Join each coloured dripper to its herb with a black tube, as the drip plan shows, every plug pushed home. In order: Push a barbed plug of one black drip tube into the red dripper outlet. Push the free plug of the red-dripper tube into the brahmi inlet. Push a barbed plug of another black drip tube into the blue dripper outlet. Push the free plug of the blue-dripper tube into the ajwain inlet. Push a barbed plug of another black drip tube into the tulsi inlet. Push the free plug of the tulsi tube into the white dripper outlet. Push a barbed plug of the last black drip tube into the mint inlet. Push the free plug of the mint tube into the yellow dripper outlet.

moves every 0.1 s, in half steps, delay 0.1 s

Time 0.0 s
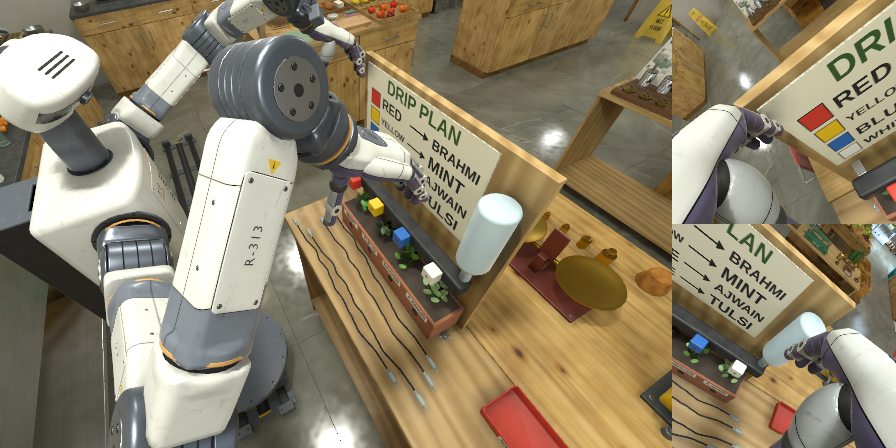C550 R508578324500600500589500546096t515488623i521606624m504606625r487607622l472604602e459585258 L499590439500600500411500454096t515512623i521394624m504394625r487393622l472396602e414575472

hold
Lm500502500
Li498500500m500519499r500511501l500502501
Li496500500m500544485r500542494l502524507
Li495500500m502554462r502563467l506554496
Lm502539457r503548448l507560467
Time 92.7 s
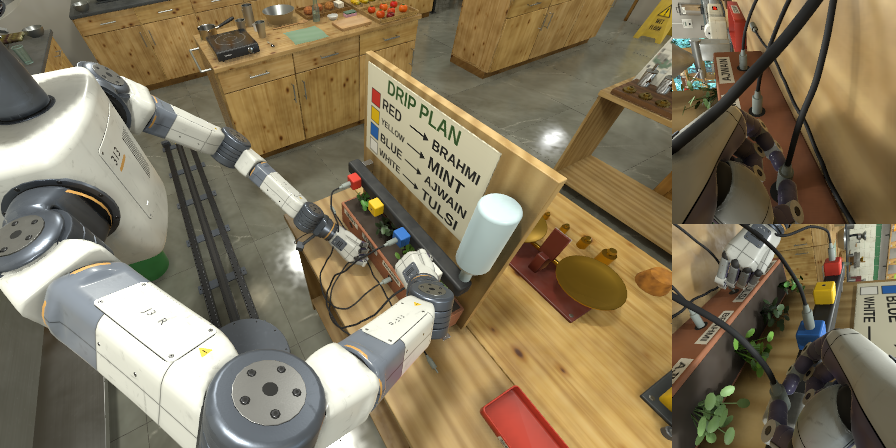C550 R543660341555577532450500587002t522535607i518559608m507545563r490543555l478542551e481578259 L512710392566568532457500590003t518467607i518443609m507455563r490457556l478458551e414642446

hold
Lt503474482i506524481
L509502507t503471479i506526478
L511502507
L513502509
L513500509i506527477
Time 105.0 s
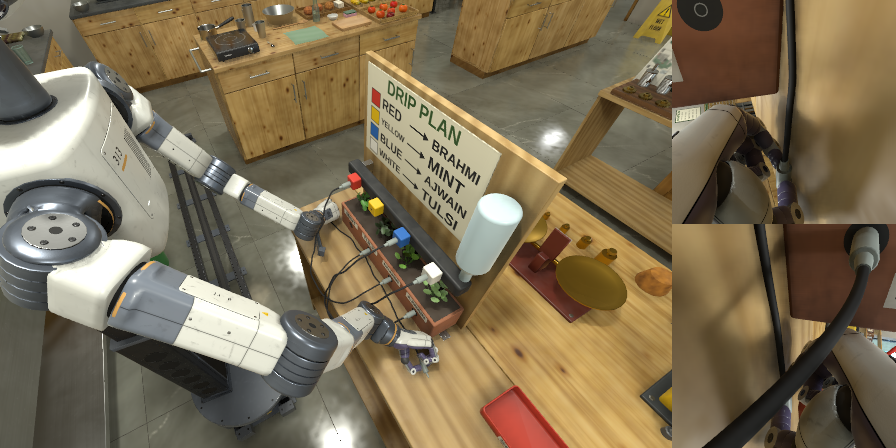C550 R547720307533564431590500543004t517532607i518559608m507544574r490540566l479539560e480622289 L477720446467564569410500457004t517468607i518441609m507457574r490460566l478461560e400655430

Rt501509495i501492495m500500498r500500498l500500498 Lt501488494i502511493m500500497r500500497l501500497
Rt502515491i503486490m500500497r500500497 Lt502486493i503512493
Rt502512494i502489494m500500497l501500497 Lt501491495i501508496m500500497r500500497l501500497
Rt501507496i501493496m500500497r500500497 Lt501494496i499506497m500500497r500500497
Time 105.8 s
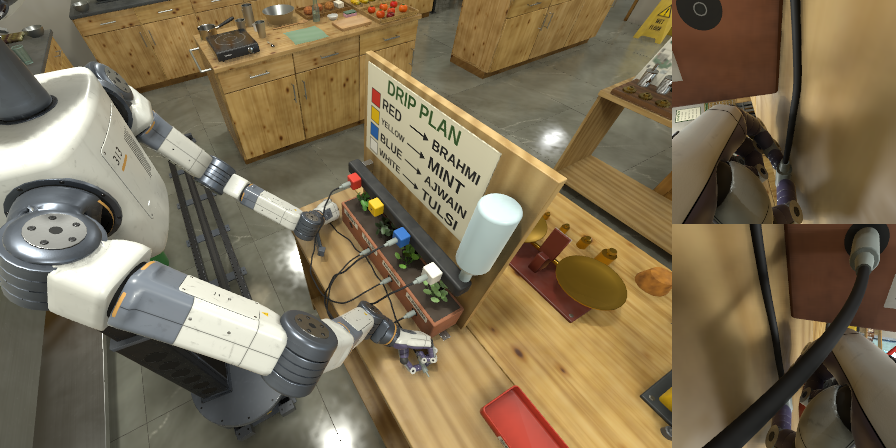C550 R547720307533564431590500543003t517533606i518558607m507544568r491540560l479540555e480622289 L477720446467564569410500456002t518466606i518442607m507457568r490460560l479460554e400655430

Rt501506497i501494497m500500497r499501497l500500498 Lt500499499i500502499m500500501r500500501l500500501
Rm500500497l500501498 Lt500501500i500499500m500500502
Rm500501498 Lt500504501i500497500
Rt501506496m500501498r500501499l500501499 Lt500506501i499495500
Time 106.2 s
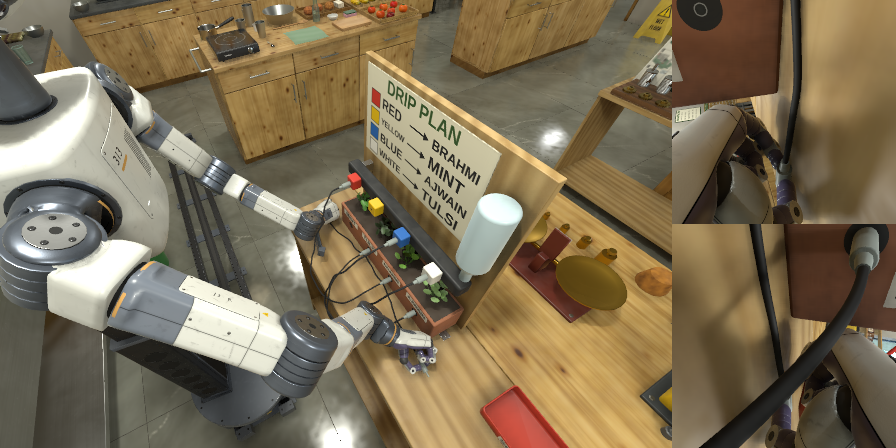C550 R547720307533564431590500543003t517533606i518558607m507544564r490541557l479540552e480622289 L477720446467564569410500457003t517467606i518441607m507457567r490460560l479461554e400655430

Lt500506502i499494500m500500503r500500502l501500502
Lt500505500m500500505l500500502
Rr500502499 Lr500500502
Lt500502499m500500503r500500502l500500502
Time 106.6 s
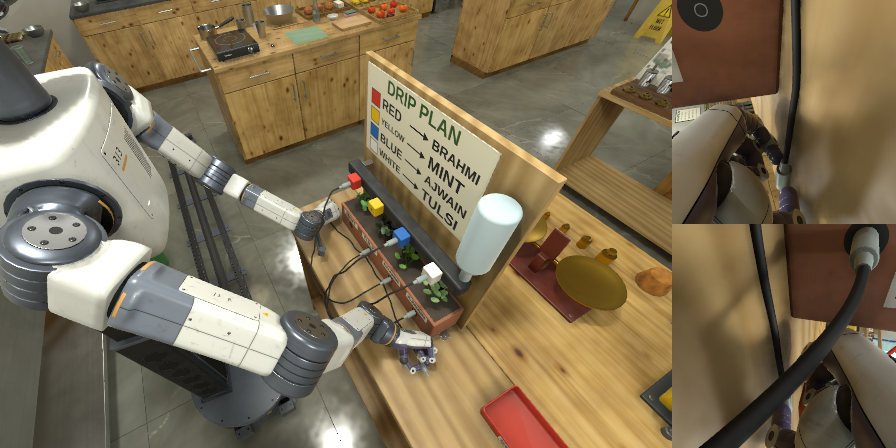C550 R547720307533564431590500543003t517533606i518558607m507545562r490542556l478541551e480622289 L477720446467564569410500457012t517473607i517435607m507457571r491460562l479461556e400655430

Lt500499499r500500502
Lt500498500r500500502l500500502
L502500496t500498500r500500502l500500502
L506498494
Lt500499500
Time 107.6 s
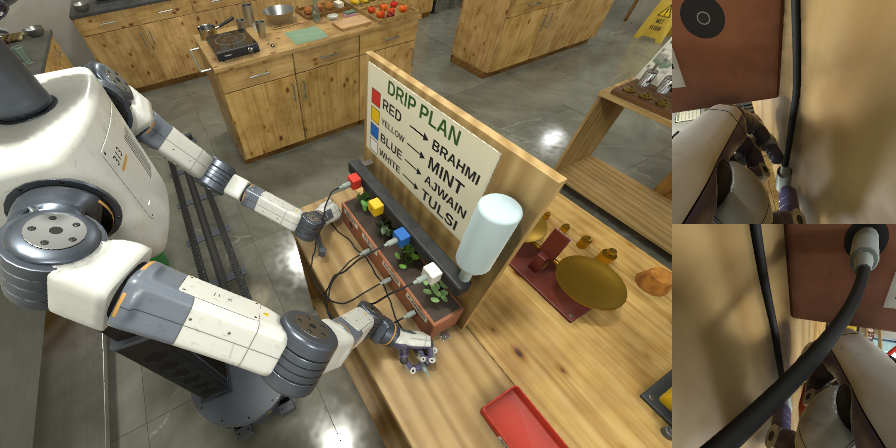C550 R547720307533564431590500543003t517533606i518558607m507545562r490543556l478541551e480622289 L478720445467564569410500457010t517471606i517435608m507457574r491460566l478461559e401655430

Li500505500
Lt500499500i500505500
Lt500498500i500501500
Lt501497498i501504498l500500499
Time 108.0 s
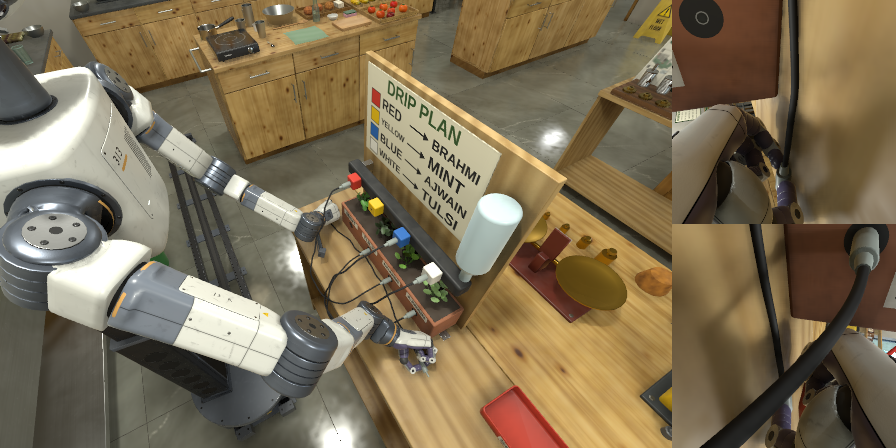C550 R547720307533564431590500543003t517533606i518558607m507545562r490543556l478541551e480622289 L477720445467564569410500457004t517468607i518441608m507457574r491460566l478461559e401655430

Lt502491495i502509494m500500497r500500498l501500497
Lt501490494i502512493r500500497
Lt501494497i501507497m500500497l501499497
Li501506497m500500497r500500497
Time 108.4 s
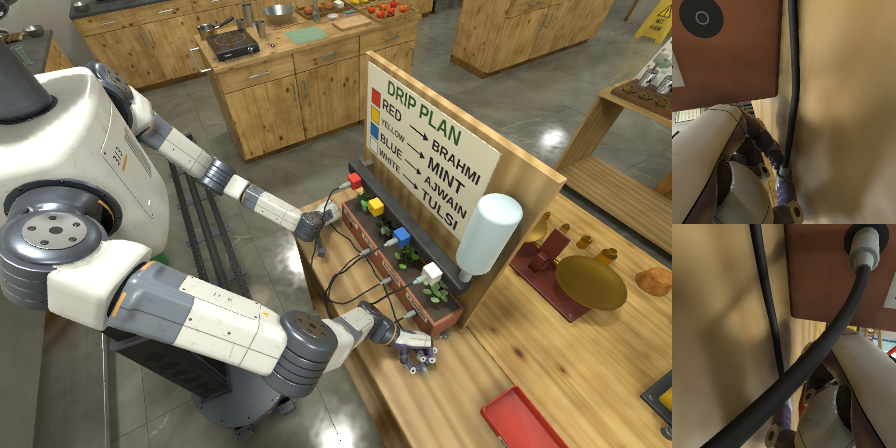C550 R547720307533564431590500543003t517533606i518558607m507545562r490543556l478541551e480622289 L477720445467564569410500456002t518467606i518442607m507457571r491460564l479461557e401655430

Lm500500497r500500497l500500498
Lm500500497l500500498
R500496500 L500496500m500500497r499500497l500500498
R496490502 L500488496
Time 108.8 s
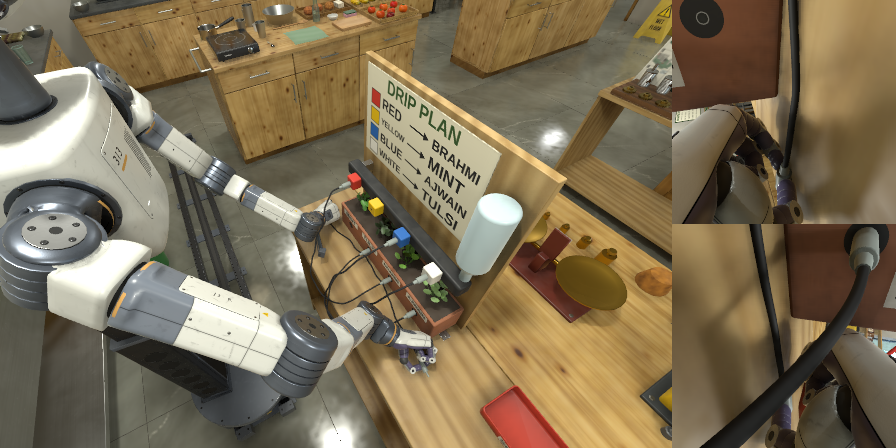C550 R547720307533564431590500543003t517533606i518558607m507545562r490543556l478541551e480622289 L477720445467564569410500457002t518467606i518442608m507457568r491460560l479460554e401655430

R490476503500498500500 L495478490m500500497r500499498l500499498
R482460503500496500500 L491468483500504500500t500492496i501509496r500499498
R470442500500492500500 L478462472500508500500e473504520
R454428497500484500500 L463464459500514500500m500499499r500499499l500499499e460506523
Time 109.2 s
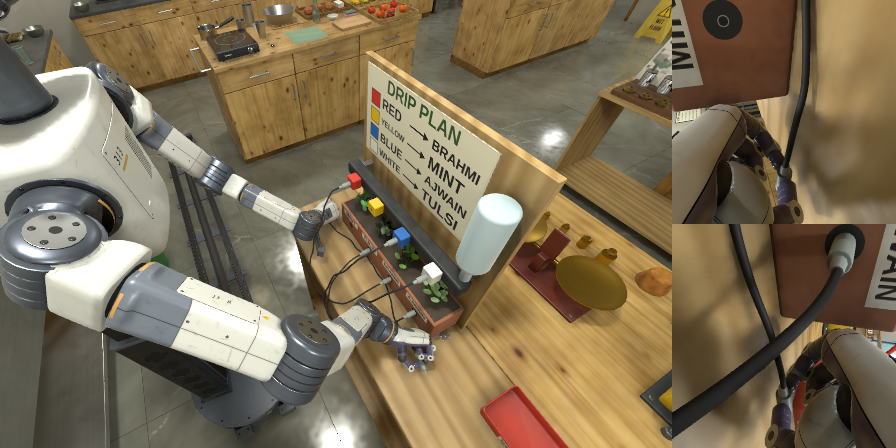C550 R545716307534564431590500544003t518533606i518558607m507545562r490543556l478541551e481619285 L477716443467564569410500457002t518467606i518442608m507457564r490460558l479459552e399655431

R441418492500474500500t500508495i501492496 L446470448500520500500t501491495i502509495e446508524
R431412489500468500500t500509494i502490495 L435478439500526500500t501489494i502511494m500499499r500498499
R427408487500466500500t500511493i502489493 L433480435502530500500t501487493i503512493
R429410491500464500500t501513492i503487492e461442399 L435484439502530502500t501486492i503514492
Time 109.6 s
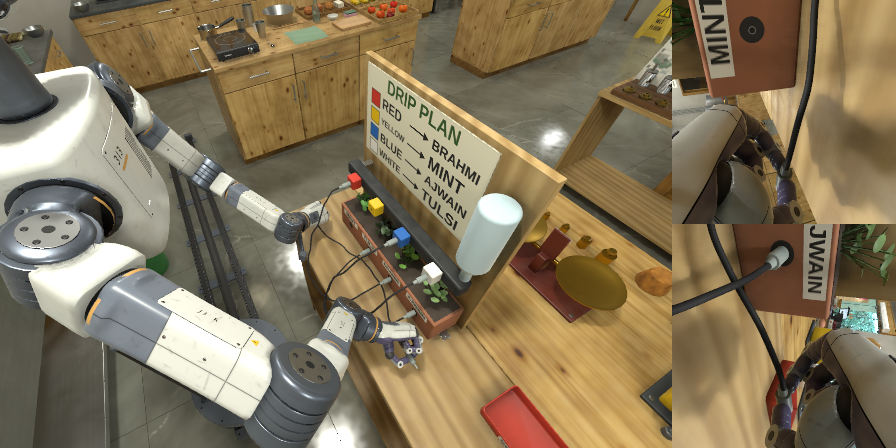C550 R535701307544564438582500558003t517534606i518558608m507545562r490543556l478541551e481606269 L468710434477565573405500470003t518467606i518442608m507455563r490459557l478458551e389657436

R444410500498464500500t501514491i503486491e455448409 L452486443500530502500t501484491i501515490r499499500
R463408515498464500500t501515491i503485491e461448427 L472488450500534500500t503483491i499516489
R482408529500466500500t502517490i504483490e470446446 L499490458500536500500t504485492i502516490
R497410540500466500500 L516494467500538500500t503489494i502512493r500499499l500500499
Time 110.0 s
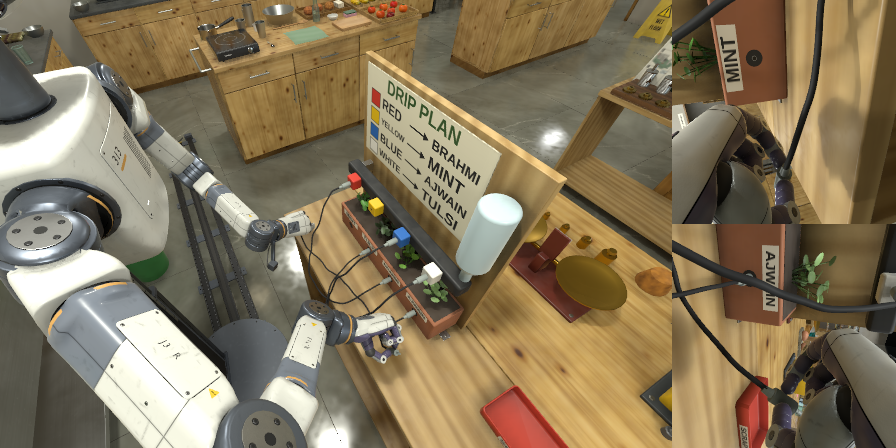C550 R524682307558564450566500576003t517534606i519558608m507545562r490543556l478541551e473595251 L459707422493564576400500491002t516466606i519442609m507455563r490457556l478458551e379657439

R505410548500466500500 L528494470500540500500t502492496i501508495m500499499
R510410549500466500500t501516491i503484491 L530494472500542500500
R506414552500466500500t502517490i504484490 L532492474500540500500t502491495i501509494
R502422554500466500500t502518489i504483488e493460488 L528496476498538500500t501489494i502511494m500500501l500500501
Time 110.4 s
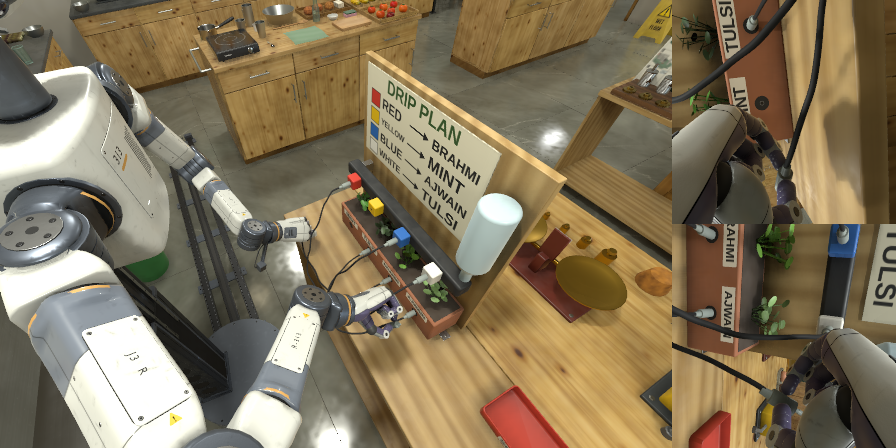C550 R525665317568564464546500589003t517534607i518558608m507545562r490543556l478541551e469586244 L464706415514564576402500518003t517467607i518442608m507454562r490456555l478458550e380655444

R495440563500466500500 L529498482498536500500t501490494i502510494
R485462571500466500500t502514492i503486491l500501499 L527502492498536500500t501489494e515478539
R476482580500466502500t502512494i503488493 L530502500500532500500t501487493i502512493e517474541
R470494584500468500500t501509495i502491494 L527506506500530500500t501485492i503514492
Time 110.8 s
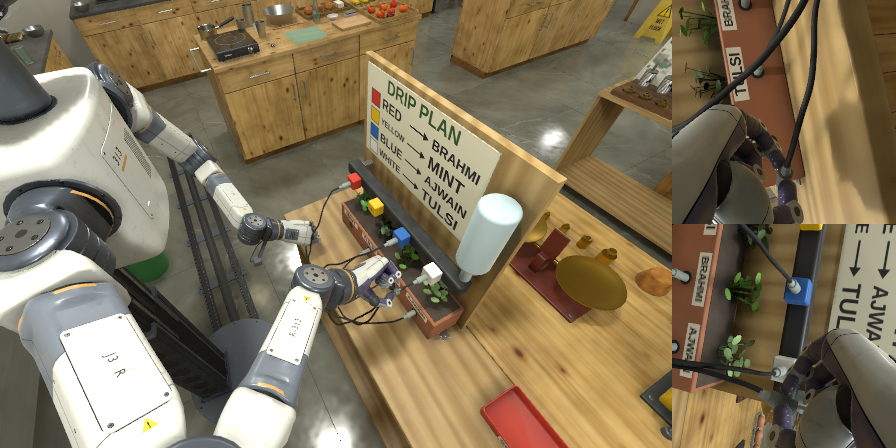C550 R524652329574564481525500597003t517534607i518558609m507545562r490543556l478542551e469580244 L470705411532564570409500542003t518467607i518442608m507454563r490456555l478458551e382652450

R468500587500468500500 L527506506500530500500t501486492i503513492l501500500
R466504587502468500500t501504499i499496499 L527506508498530500500t501489494i502511494
R466504587502468500500t501506498i500494498 L529506508498528500500t501490494i502510494m500500499
R471504570500472500500t500500503i499500503m499498512r500497511l501497509e531496542 L523506506498524500500
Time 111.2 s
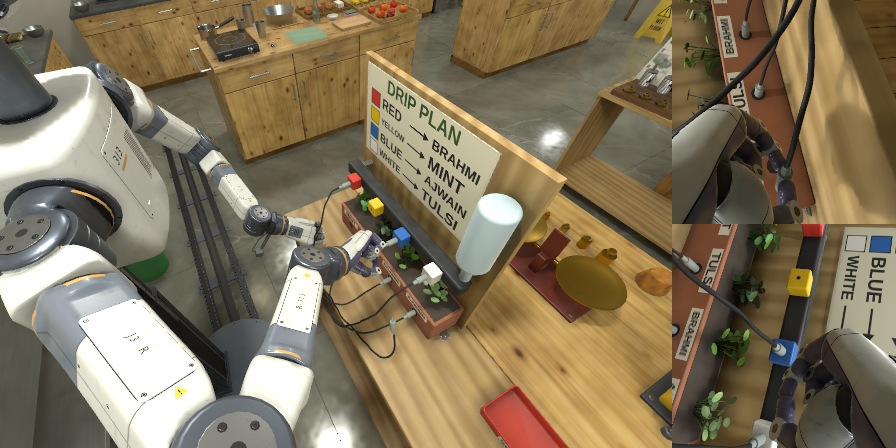C550 R518652347577564498503500600000t517540604i520551605m507545562r490543556l478542550e475580251 L476706412546564562420500560003t518467607i518442608m507454563r490456555l478458551e385647457

R485500539t500502502e518494523 Lt501492495i502508495
Rt501503501e504498506
Rt501505497i501495497m500501502r500500501l500500501 L500498498m500500501
Ri501494497m500500497r500500497l501500497 Lt500492496i501508496
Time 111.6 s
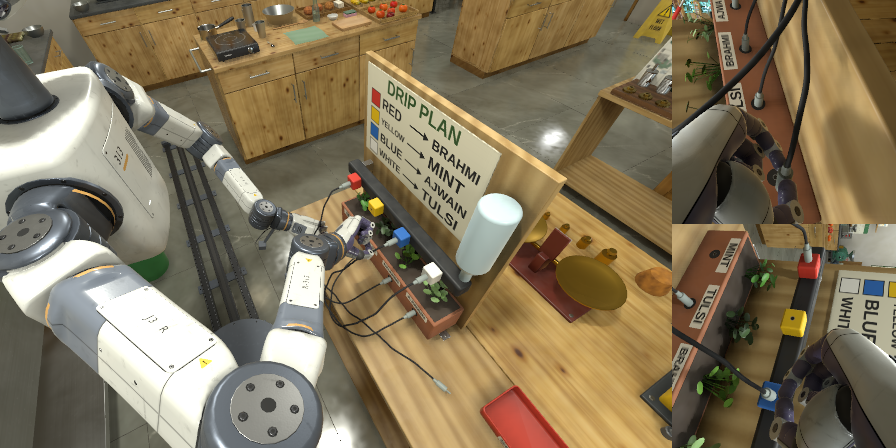C550 R514652357576564507490501600000t517540607i519552608m506543573r490540566l479539559e480580257 L479707413552564556427500568003t518467607i519442608m507454562r490456555l478458551e386645460

Rt501501499i501497499
Rm500500497r500500497
Ri500498499m500500498l500500498
R503500490t501500499i500501499l500500499
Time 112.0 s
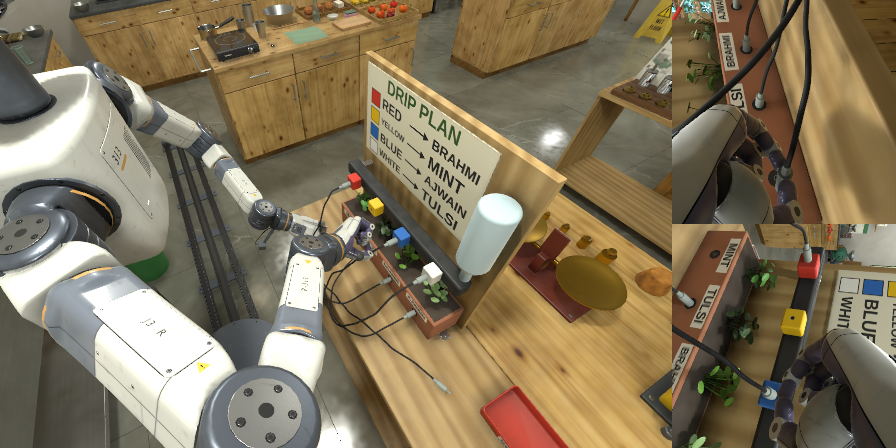C550 R514652357576564507491500600000t517540606i520551608m506543570r490540563l479539556e479581257 L479707413552564556427500568003t518467607i518442608m507454563r490456555l478458551e386644460

R508498473500504500500t500494500i499508500m500500502r500500501l500500501
R518498449500506500500t500489501i498514500r500500502
R529498424500510500500t500489501i498513500l500500502
R539498403500512500500t500493500m500500502r500500502l500500502
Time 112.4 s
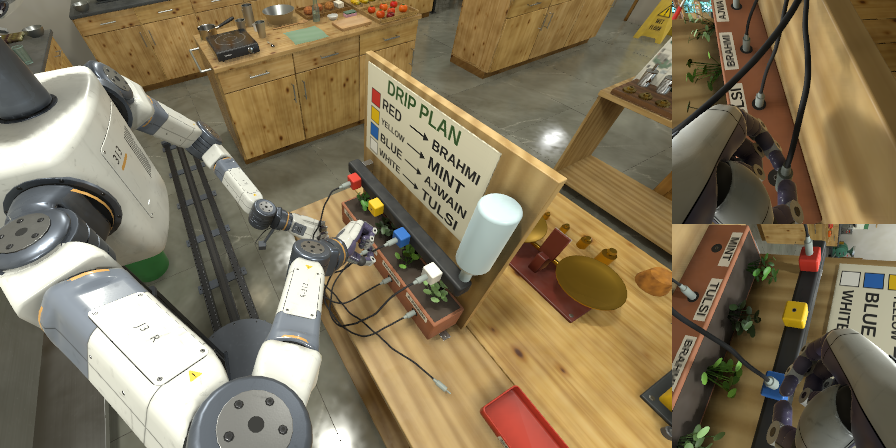C550 R516652352577564505493500600002t517534606i519559608m506543571r490540563l479539556e477580253 L479707413552564556427500568003t518467607i518442608m507454563r490456555l478458551e386644460

R540498395500514500500m500500502r500500502
R535508397500518500500m500501502l500500502e442498444
R525524406500520500500e453504459
R512550417500526500500i500499500e468518476
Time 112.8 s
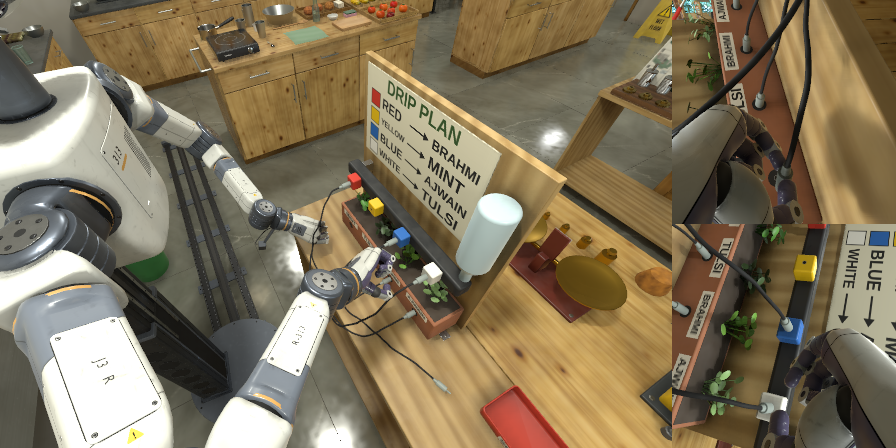C550 R523652332577564498502500600013t517527606i517567608m506543573r490540565l479539559e465580240 L479707413552564556427500568003t518467607i518442608m507454563r490456555l478458551e386644460

R501574430500532500500e485530489
R494588438500536500500e502538506
R492594440500536500500e513540517
R506590447500536500500
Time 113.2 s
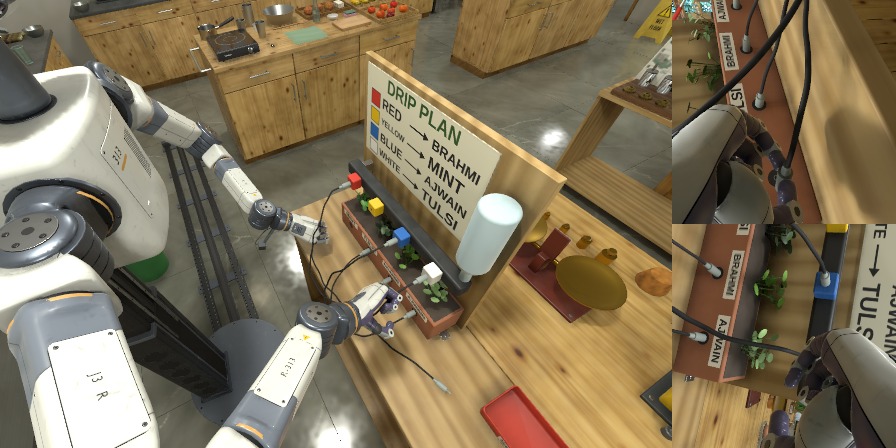C550 R524665316575564483522500597013t517527606i517566608m506544574r490540566l479539559e461585237 L479707413552564556427500568003t518467607i518442608m507454563r490456555l478458551e386644460

R527586454500534500500
R556582464500532500500
R576578468500530500500
R586572474500530500500
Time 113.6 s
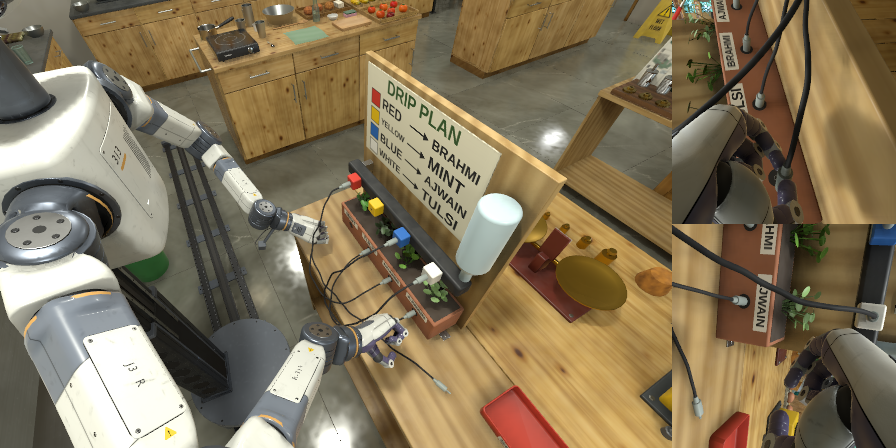C550 R528682306569564466544500590013t517527606i517566608m506544574r490540566l479539559e466593243 L479707413552564556427500568003t518467607i518442608m507454563r490456555l478458551e386644460

R588572474498530500500e543544567
R586570476498528500500e541546573
R584566476500526500500e533546572
R569552481500522500500
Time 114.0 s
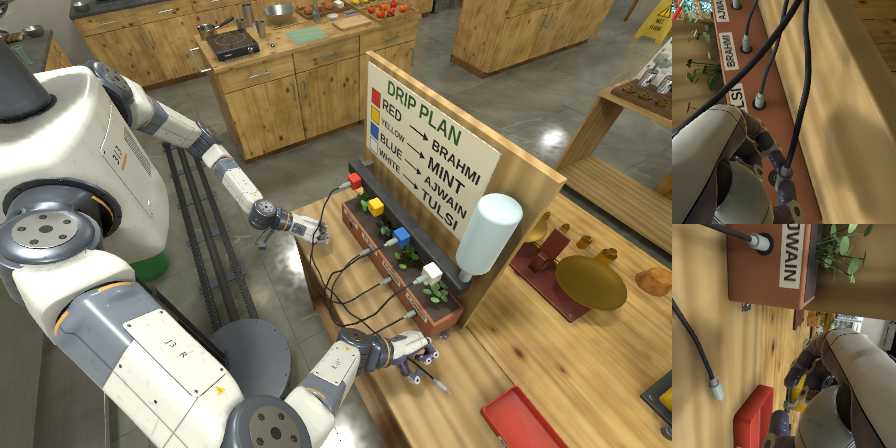C550 R545697300560564453561500579013t517527606i517566608m506544574r490540566l479539559e475602256 L479707413552564556427500568003t518467607i518442608m507454563r490456555l478458551e386644460

R549538486500516500500
R526520494
R510508497
hold
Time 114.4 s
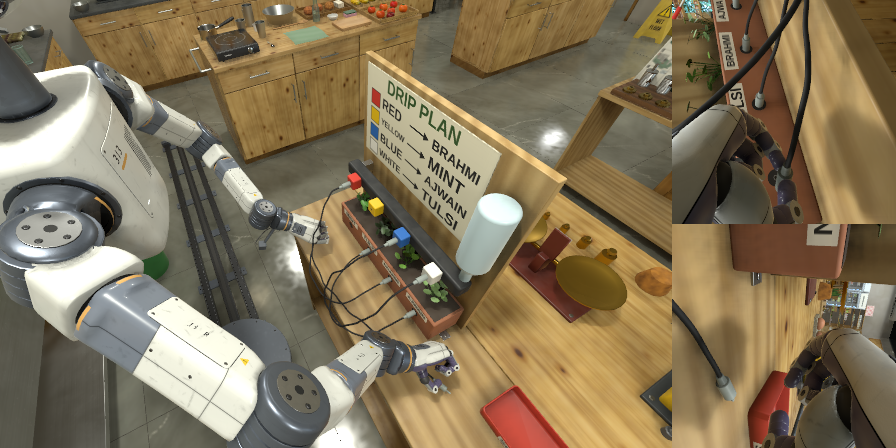C550 R556705297555564446570500571013t517527606i517566608m506544574r490540566l479539559e478608266 L479707413552564556427500568003t518467607i518442608m507454563r490456555l478458551e386644460

hold
hold
R502508500
R504520502
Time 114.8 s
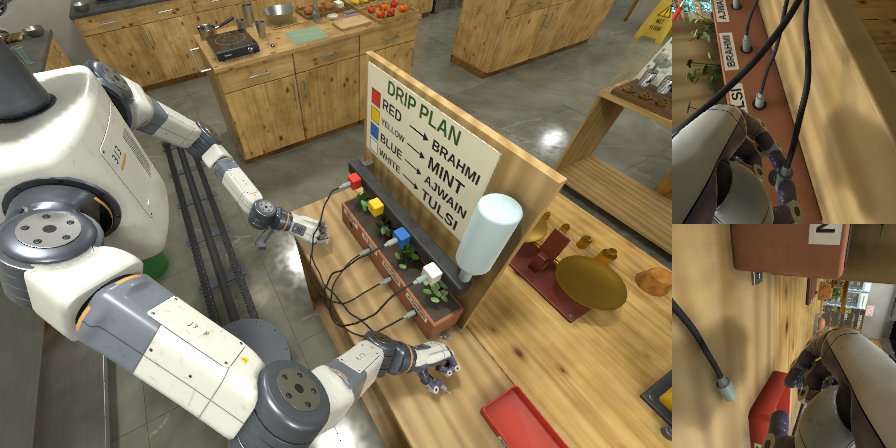C550 R556705297555564446570500571013t517527606i517566608m506544574r490540566l479539559e478609266 L479707413552564556427500568003t518467607i518442608m507454563r490456555l478458551e386644460

R506538504
R508548505
R508548503
R506540502
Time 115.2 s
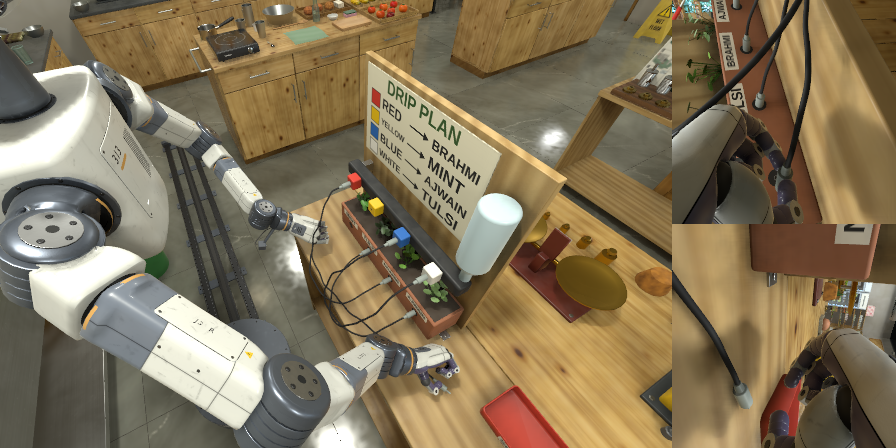C550 R557711297555564446570500571013t517527606i517566608m506544574r490540566l479539559e478614270 L479707413552564556427500568003t518467607i518442608m507454563r490456555l478458551e386644460

R502528502
R498516500
R490508495e502500500
R481502489
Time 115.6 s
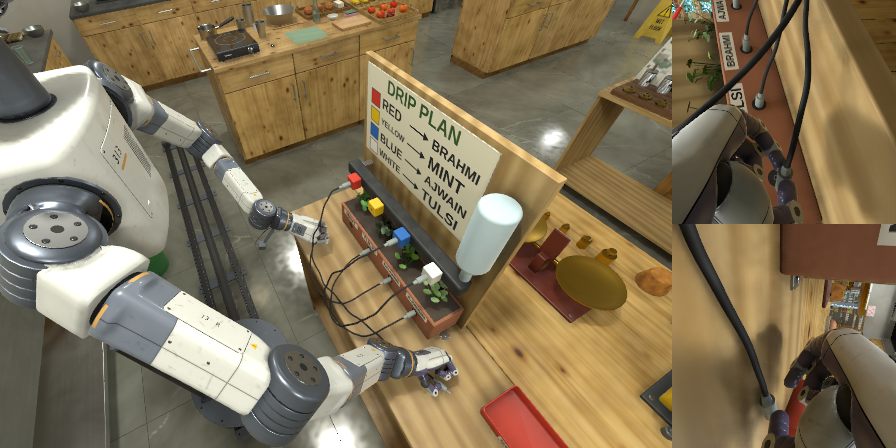C550 R558718298555564446570500572013t517527606i517566608m506544574r490540566l479539559e477619274 L479707413552564556427500568003t518467607i518442608m507454563r490456555l478458551e386644460

R477498486
R473500486
R473500486
R473500486
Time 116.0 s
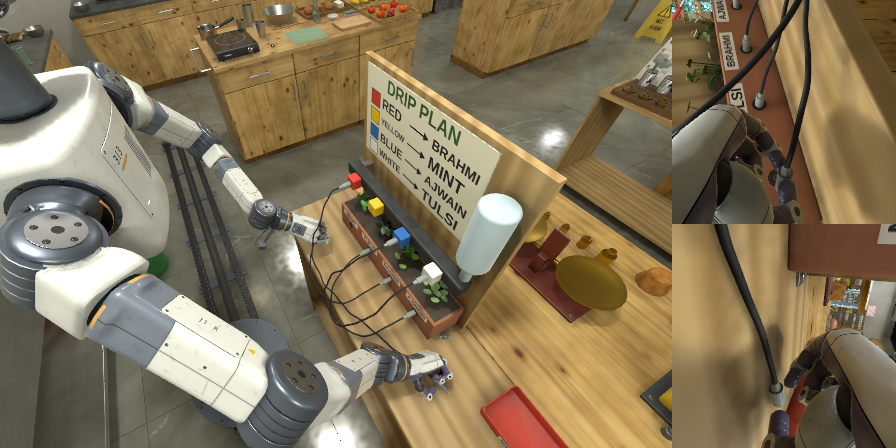C550 R554718295555564446570500572013t517527606i517566608m506544574r490540566l479539559e476617271 L479707413552564556427500568003t518467607i518442608m507454563r490456555l478458551e386644460

R475500488
R477500488
R485500493
R494502496
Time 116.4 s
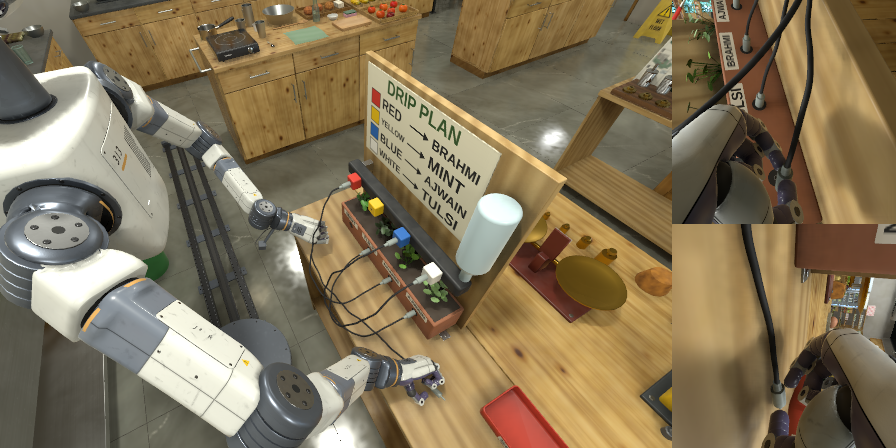C550 R548718293555564446570500572013t517527606i517566608m506544574r490540566l479539559e475617267 L479707413552564556427500568003t518467607i518442608m507454563r490456555l478458551e386644460

R502508500
R504516502
R502516502
hold
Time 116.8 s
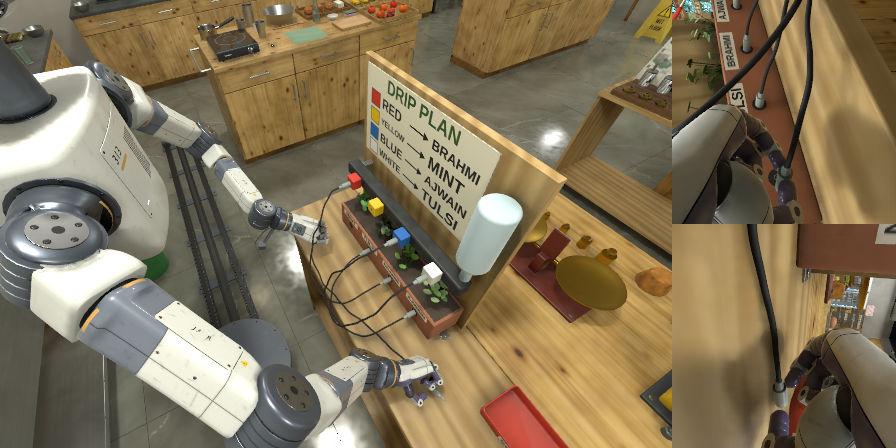C550 R548718293555564447570500572013t517527606i517566607m506544574r490540566l479539559e474617267 L479707413552564556427500568003t518467607i518442608m507454563r490456555l478458551e386644460

hold
hold
hold
hold
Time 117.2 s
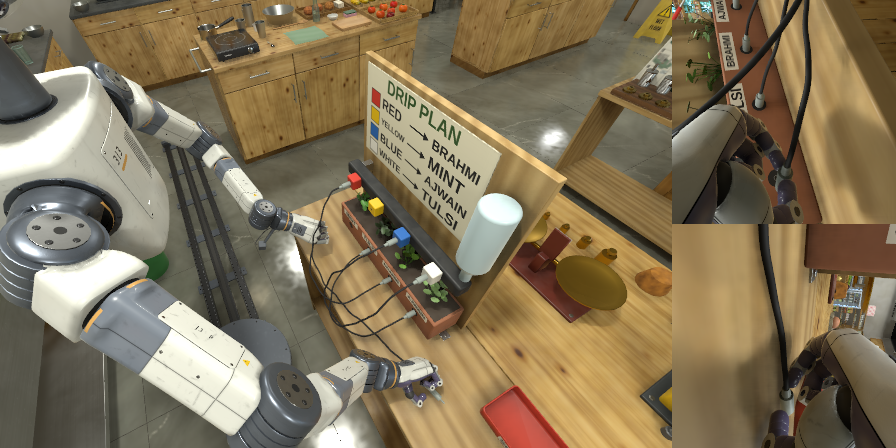C550 R548720293555564446570500572013t517527606i517566608m506544574r490540566l479539559e474618268 L479707413552564556427500568003t518467607i518442608m507454563r490456555l478458551e386644460

hold
hold
Rt500505500i500495500
R500502500
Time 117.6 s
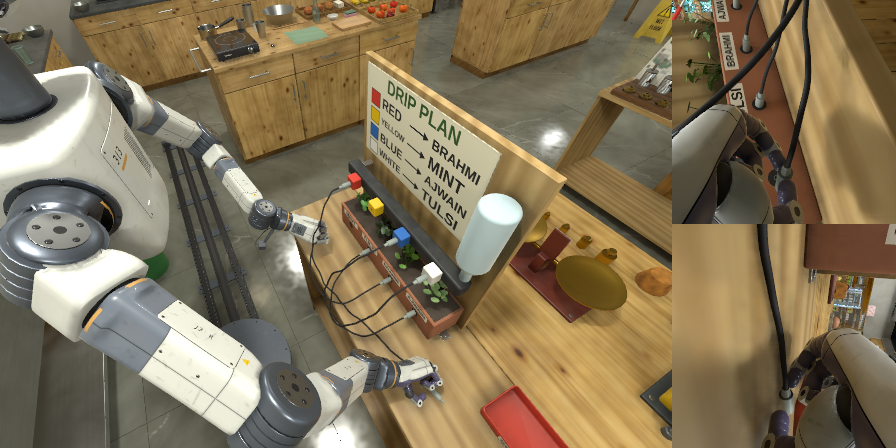C550 R548720293555564446570500572013t517527606i517566608m506544574r490540566l479539559e474618268 L479707413552564556427500568003t518467607i518442608m507454563r490456555l478458551e386644460

Ri501495500
Rt500502500i501495500
R502500498i501495500
Rt500502500i500495500
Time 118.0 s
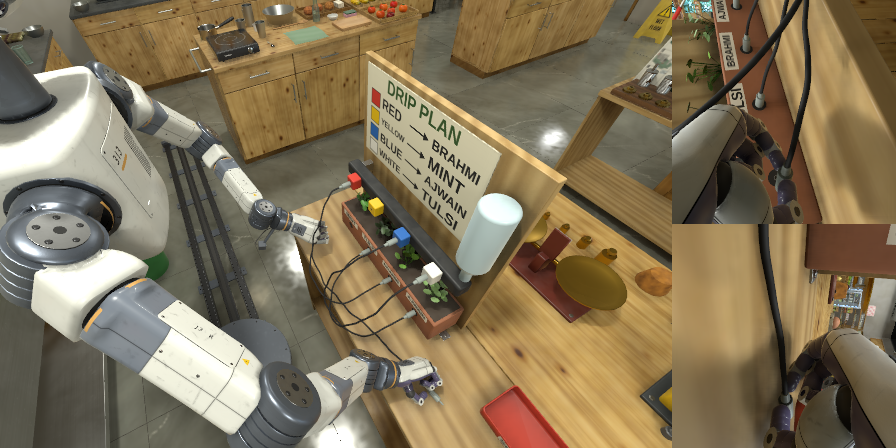C550 R548720293555564446570500572005t517532607i518560608m506544574r490540566l479539559e474619268 L479707413552564556427500568003t518467607i518442608m507454563r490456555l478458551e386644460

Rt500503500i500495500
Rt500502500i500497500
Rt501505496i501495496m500500499r500500499l500500499
Rt502512492i503489492m500500497r500500497l500500497
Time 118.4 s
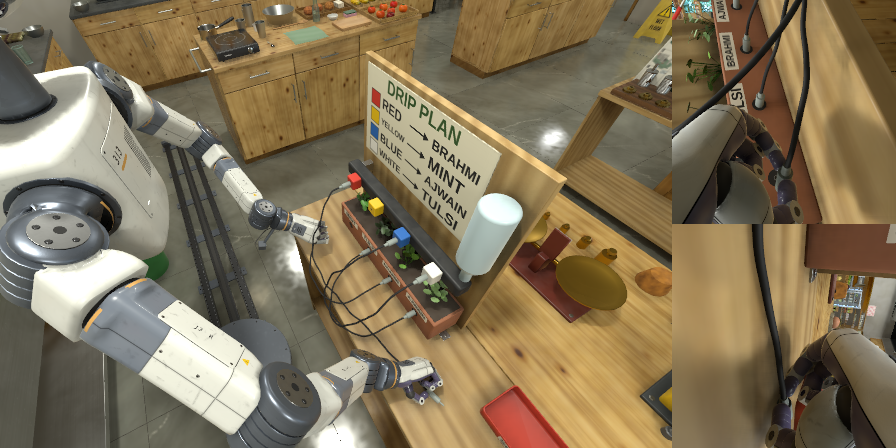C550 R548720293555564446570500572001t517534607i518556609m506544574r490540566l479539559e474618268 L479707413552564556427500568003t518467607i518442608m507454563r490456555l478458551e386644460

Rt502517489i503485489m500500497l501500497
Rm500500497r500500497 Lt499492495
Rt502519489i504483489m500500497r500500497l501501498
Rm500500497l500500498
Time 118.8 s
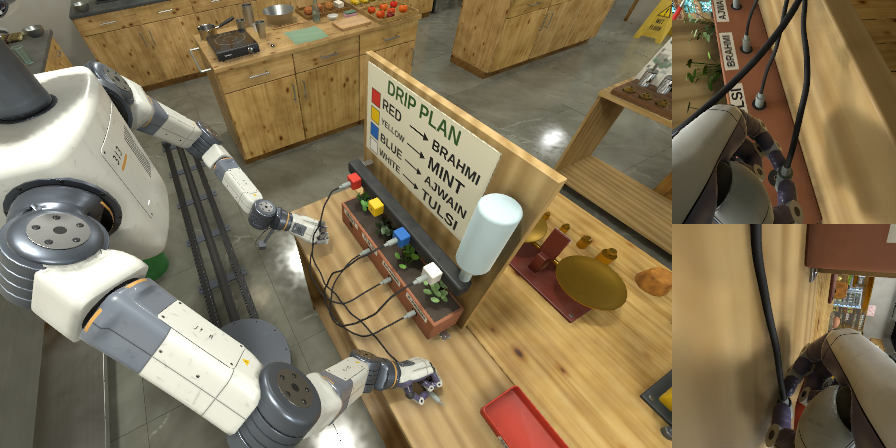C550 R548720292555564446570500572001t517534607i519556608m506544571r490540562l479539556e474618268 L479707413552564556427500568003t518467607i518442608m507454563r490456555l478458551e386644460

Rm500500497r500500497l500500498
Rt503519488i503484490m500500497l500500498
Rm500500497r500501497l500501498
hold
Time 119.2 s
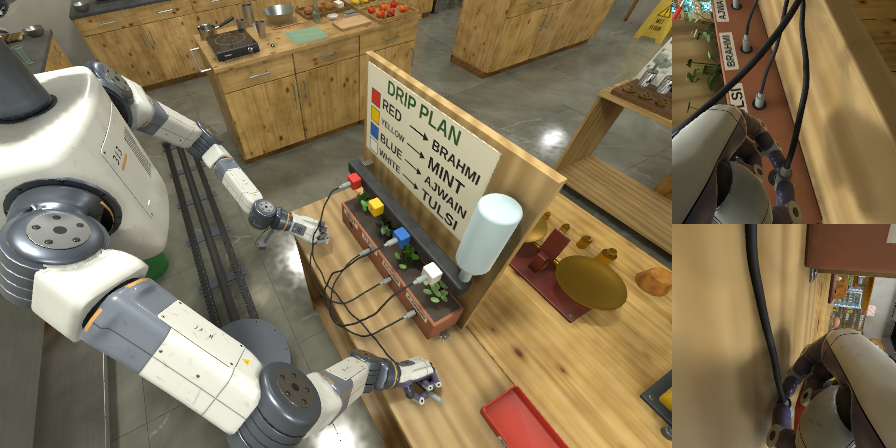C550 R548720293555564446570500572001t517534608i519555608m506544567r491540559l479540554e474618268 L479707413552564556427500568003t517466606i518442608m507454563r490456555l478458551e386644460

Rt503519487m500501497r499501498l500501498
hold
hold
Rr500502499l500501499
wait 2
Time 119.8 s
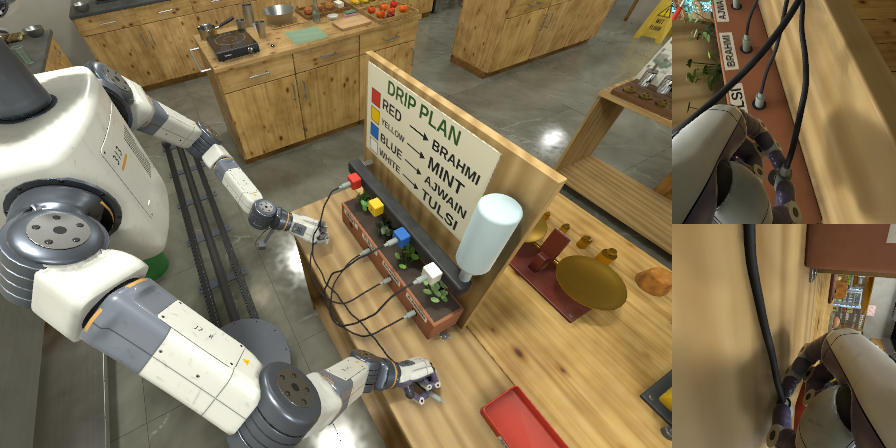C550 R548720293555564446570500572001t517534608i519555608m506545563r490542556l478542551e474618268 L479707413552564556427500568003t516466606i518442609m507454563r490456555l478458551e386644460

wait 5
Lt501493496i502509494
hold
hold
hold
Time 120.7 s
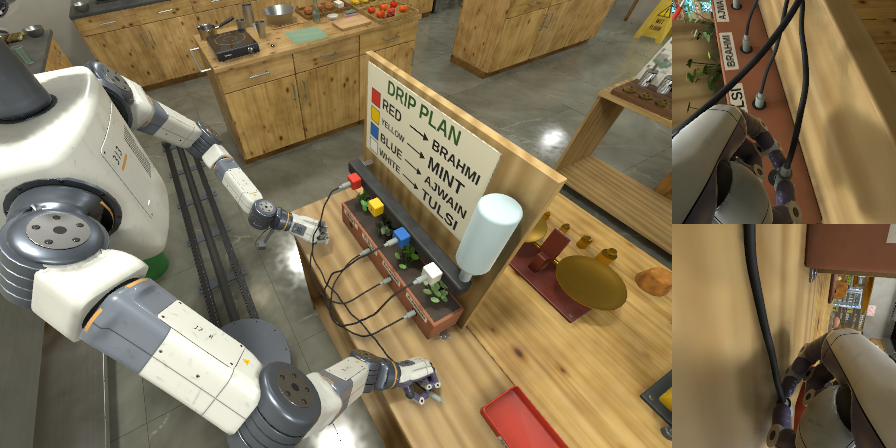C550 R548720293555564446570500572001t517534608i519555608m506545563r490543556l478542551e474618268 L479707413552564556427500568003t517466606i519442608m507454563r490456555l478458551e386644460

Rt504520487i503485491
hold
hold
hold
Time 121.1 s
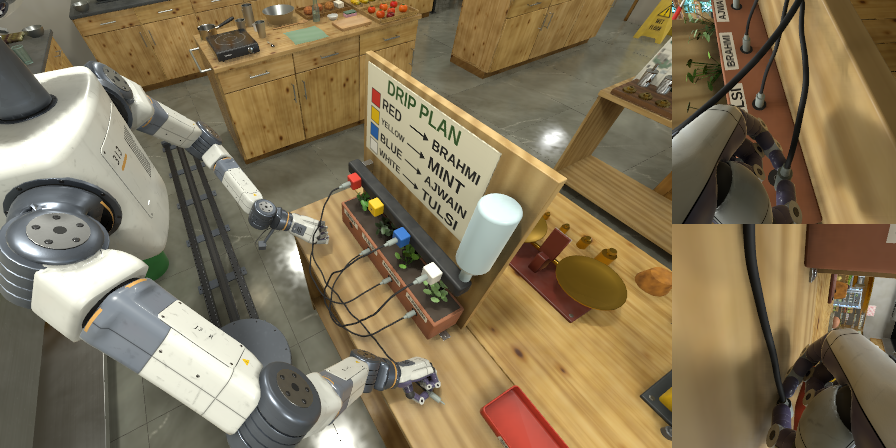C550 R548720293555564446570500572001t517534608i519555608m506545563r490543556l478542551e474618268 L479707413552564556427500568003t517466606i519442608m507454563r490456555l478458551e386644460

hold
hold
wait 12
Rt504520486i503485491
hold
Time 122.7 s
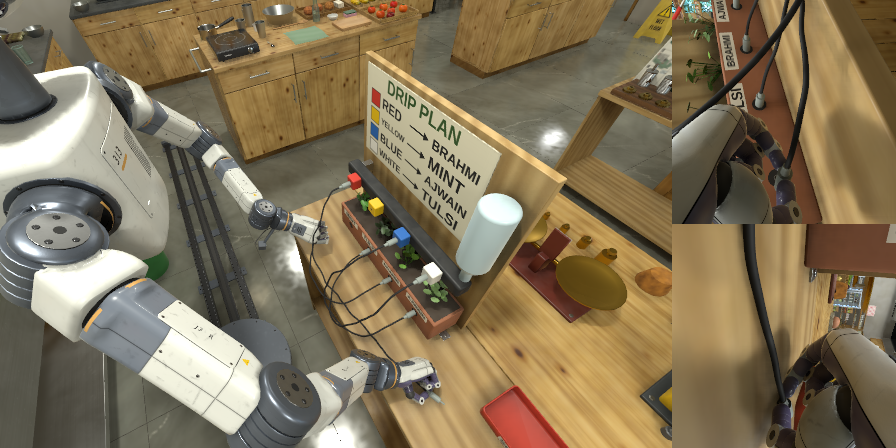C550 R548720292555564446570500572001t517534608i519555608m506545563r490543556l478542551e474618268 L479707413552564556427500568003t517466606i519442608m507454563r490456555l478458551e386644460

hold
hold
hold
hold
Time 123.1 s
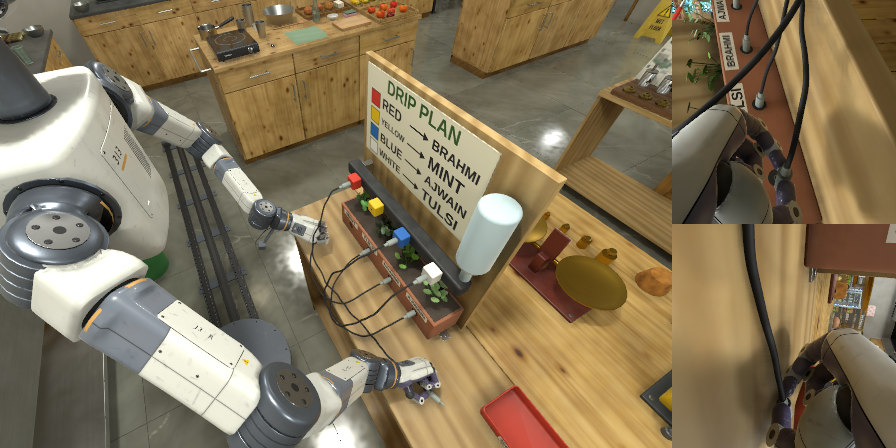C550 R548720292555564446570500572001t517534607i519555608m506545563r490543556l478542551e474618268 L479707413552564556427500568003t517466606i519442608m507454563r490456555l478458551e386644460

Lt501493496i501509495
hold
hold
hold
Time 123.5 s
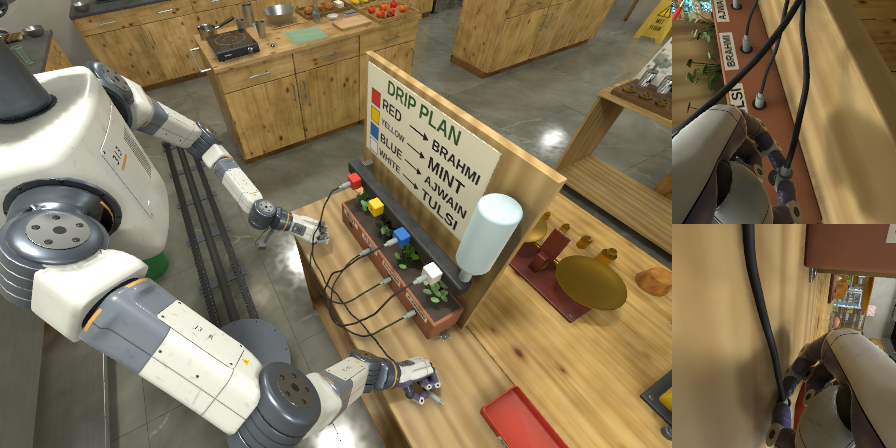C550 R548720292555564446570500572001t517534607i519555609m506545563r490543556l478542551e474618268 L479707413552564556427500568003t517467606i518442608m507454563r490456555l478458551e386644460

hold
hold
hold
Rt502512493i501491495
Rt500501500i500499500
